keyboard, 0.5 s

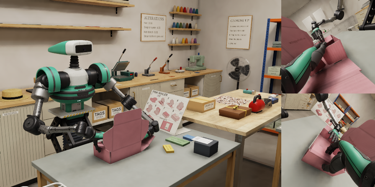R -212 655 1522, 20 96 19, 69 -28 67, 42, tips 15 16 125, 24 72 125, 7 75 125, -10 40 66, -22 40 59. L -56 718 1674, -46 86 -23, 62 50 61, 28, tips 49 -105 74, 27 -144 97, 4 -153 102, -17 -145 97, -40 -125 82. Base. Camera 726, 0 21 98, 100 -1 0

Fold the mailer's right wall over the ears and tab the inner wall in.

R> a5 f8 s5 x23 thumb 1 9 -1 index 0 0 -1 middle 0 -7 -1 ring -1 0 -2 little 0 0 -2 L> thumb -1 -1 0 little 0 1 2
